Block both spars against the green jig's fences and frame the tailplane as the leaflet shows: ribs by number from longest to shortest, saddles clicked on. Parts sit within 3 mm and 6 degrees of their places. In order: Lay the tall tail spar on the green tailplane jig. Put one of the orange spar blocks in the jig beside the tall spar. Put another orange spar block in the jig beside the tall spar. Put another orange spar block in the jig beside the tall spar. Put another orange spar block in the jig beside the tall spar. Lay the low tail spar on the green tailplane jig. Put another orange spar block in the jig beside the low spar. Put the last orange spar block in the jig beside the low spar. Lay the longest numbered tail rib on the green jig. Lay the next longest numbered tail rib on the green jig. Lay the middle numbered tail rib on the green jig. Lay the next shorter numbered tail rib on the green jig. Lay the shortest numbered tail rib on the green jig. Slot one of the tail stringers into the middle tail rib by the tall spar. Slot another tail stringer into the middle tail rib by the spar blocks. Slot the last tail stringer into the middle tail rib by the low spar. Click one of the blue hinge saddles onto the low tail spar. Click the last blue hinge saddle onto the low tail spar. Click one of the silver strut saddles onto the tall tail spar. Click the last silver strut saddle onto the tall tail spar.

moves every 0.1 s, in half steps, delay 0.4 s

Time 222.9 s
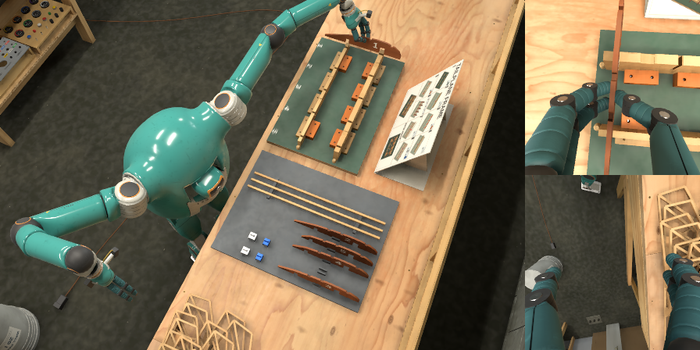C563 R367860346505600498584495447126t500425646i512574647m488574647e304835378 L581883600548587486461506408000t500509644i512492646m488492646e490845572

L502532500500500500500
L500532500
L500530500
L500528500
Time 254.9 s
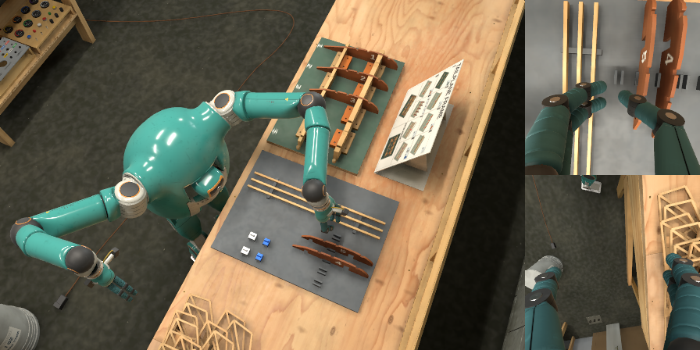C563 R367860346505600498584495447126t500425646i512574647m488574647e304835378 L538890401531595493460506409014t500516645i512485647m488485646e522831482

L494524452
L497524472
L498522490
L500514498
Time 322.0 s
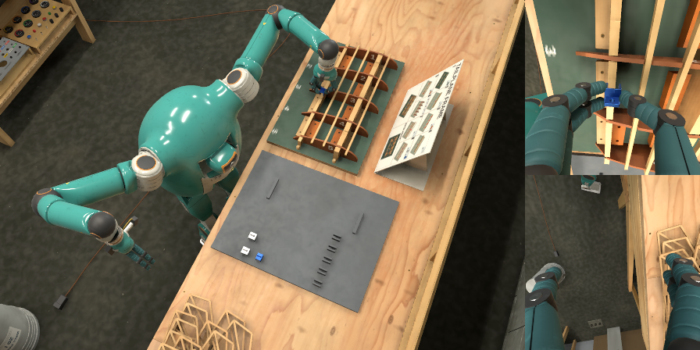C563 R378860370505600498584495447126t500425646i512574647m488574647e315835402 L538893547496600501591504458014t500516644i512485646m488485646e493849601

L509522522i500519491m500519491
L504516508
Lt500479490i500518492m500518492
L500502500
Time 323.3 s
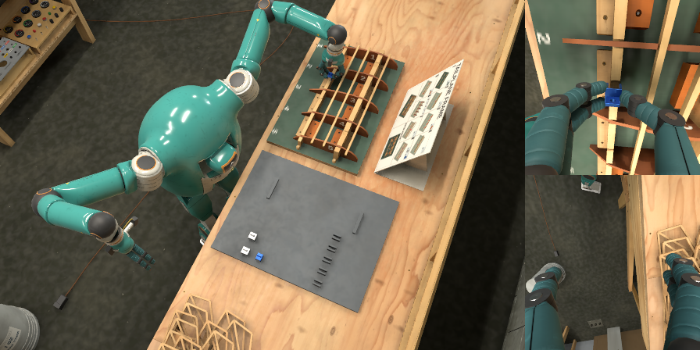C563 R378860370505600498584495447126t500425646i512574647m488574647e315835402 L546898567496600503591505458014t500516645i512486646m488485646e485843603

L500518500
L502518500
L500516500
L500520500e502506500
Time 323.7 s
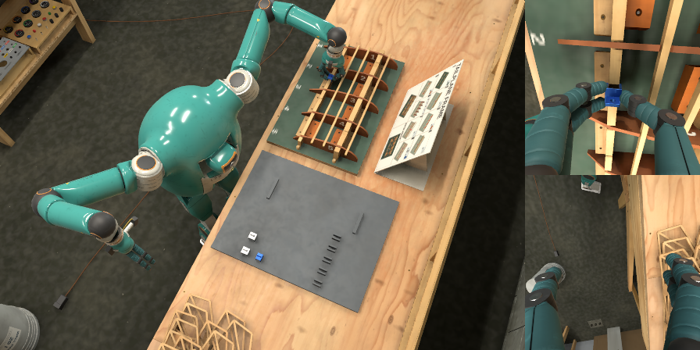C563 R378860370505600498584495447126t500425646i512574647m488574647e315835402 L547901567497600503591504458014t500516645i512486646m488485646e485843603

L500524500t500478490i500519491m500519491e504508500
Lt500475488i500519492m500519492
Lm500520492
L500514500
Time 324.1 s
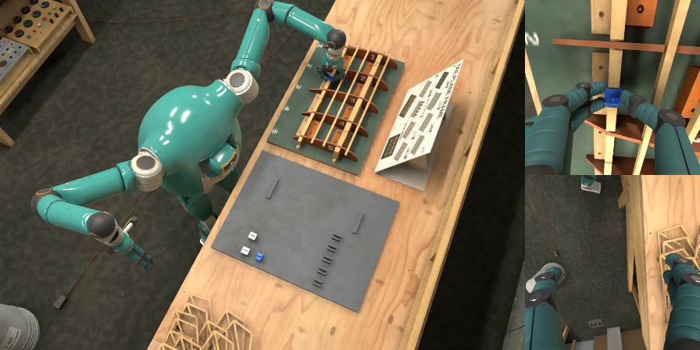C563 R378860369505600498584495447126t500425646i512574647m488574647e315835402 L547904567497600503591504458014t500516644i512485646m488485646e485843603

L500510502i500520492
L500506502
L500502500
hold
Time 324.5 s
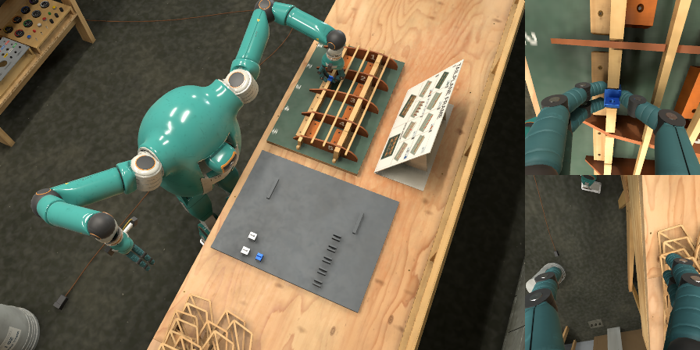C563 R378860369505600499584495447126t500425646i512574647m488574647e315834402 L547904567498600504591504458013t500516644i512485645m488485645e485844603

hold
hold
L500500500
L500498500
hold
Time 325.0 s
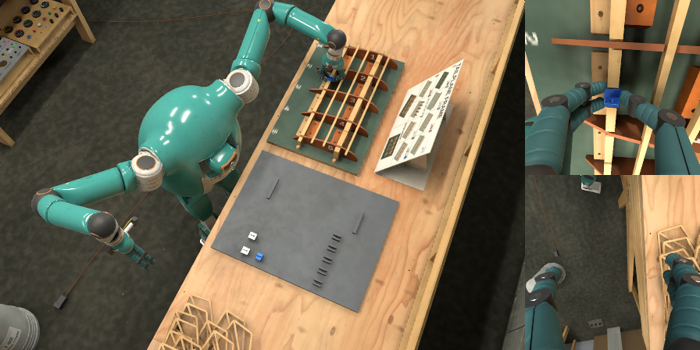C563 R378860370505600498584495447126t500425646i512574647m488574647e315835402 L547904567497600503591504458014t500516644i512485646m488485646e485844603

hold
Lt500487494i500511496m500511496
Lt500500499i500501500m500501500
L498500500502500500500t500501500i500499500m500499500
L498498502t500502500i500497500m500497500
L498486502t500503500i500496500m500496500
L498472498
L493462482
L486460461i500498500m500498500e512500495
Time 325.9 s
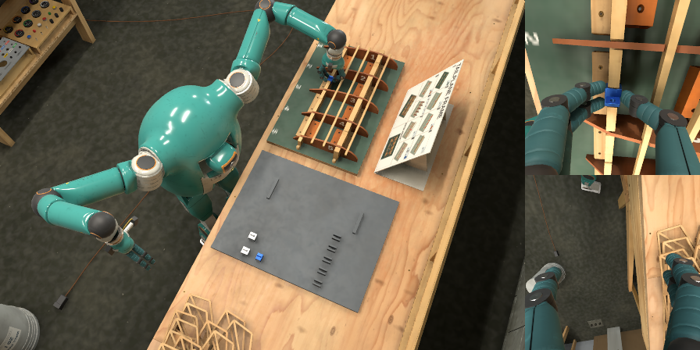C563 R378860370505600498584495447126t500425646i512574647m488574647e315835402 L547904567497600504591504458017t500518645i512484646m488484646e485843603

L475468437t500501500i500498500e520500493
L468478417t500502501e528496489
L462488406m500499500e535492485
L460496404e543492480
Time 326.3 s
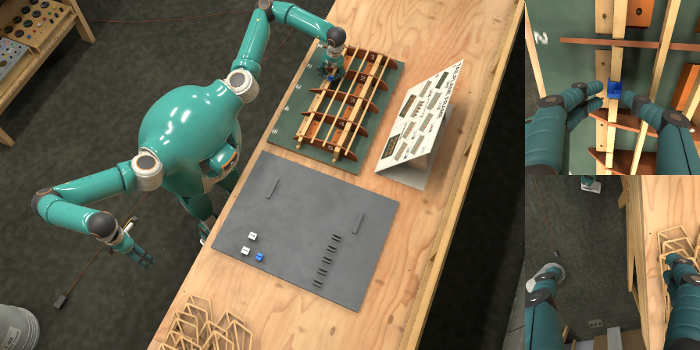C563 R378860370505600498584495447126t500425646i512574647m488574647e315835402 L546898566497600504591504459024t500521645i512480646m488480646e485843603

L460498402498500500500e549490474
L462500400e557488466
L460500400e566486457
L460500400
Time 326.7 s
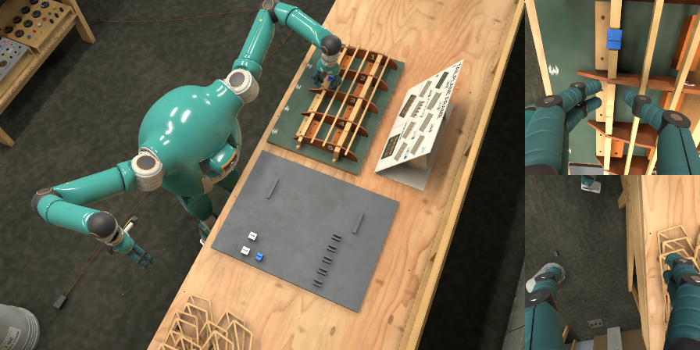C563 R378860370505600498584495447126t500425646i512574647m488574647e315835402 L541893551498600505591504458026t500522645i512479646m488479646e491842600

L460498400
L460502400
L460500400496500500500
L460500400
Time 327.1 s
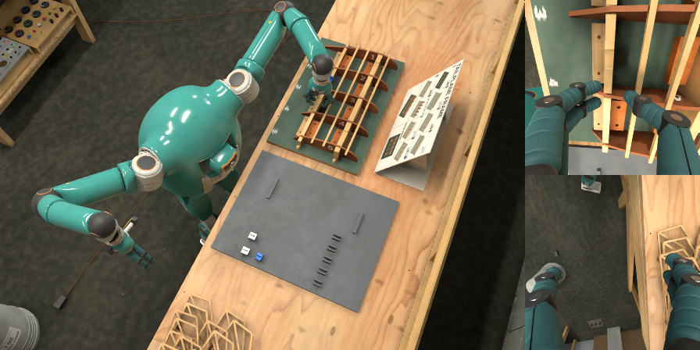C563 R378860370505600498584495447126t500425646i512574647m488574647e315835402 L532893530498600504591504458027t500523646i512478646m488478646e504839593

L460500400
L460500400e553482390
L460500400
L460500400
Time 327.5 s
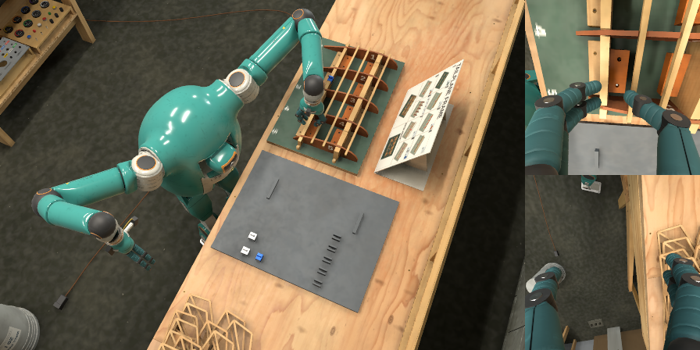C563 R378860370505600498584495447126t500425646i512574647m488574647e315835402 L523893505498600504591503458027t500523646i512478646m488478646e520835577

L460500400
L460500400
L460500400498500500500
L460500400e495488392
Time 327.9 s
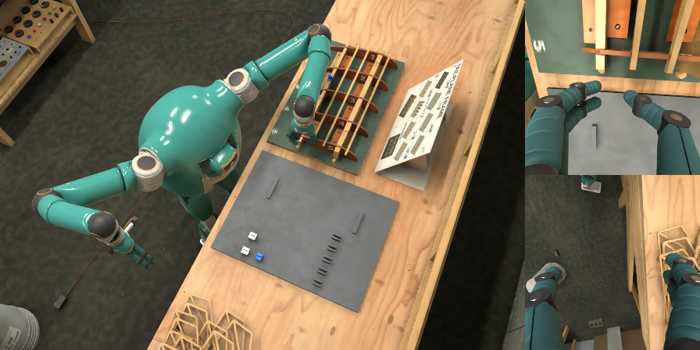C563 R378860370505600498585495447126t500425646i512574647m488574647e315835402 L514893483498600503591503458027t500523646i512478646m488478646e532832553

L460500400498500500500
L460500402
L460502402498500500500
L460500400
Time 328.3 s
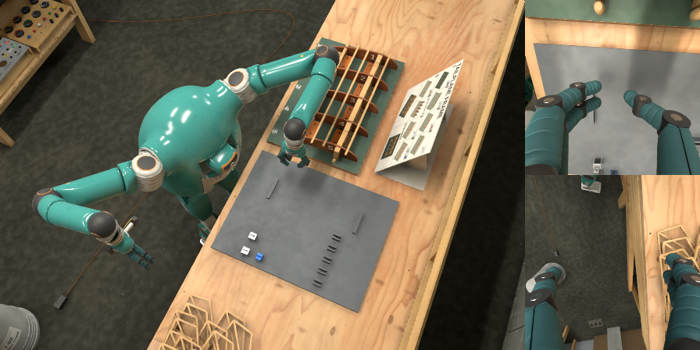C563 R378860370505600498584495447126t500425646i512574647m488574647e315835402 L506893461498600503591503458027t500523646i512478646m488478646e536830527

L460500402
L460500404496500498500
L462502406
L464504408
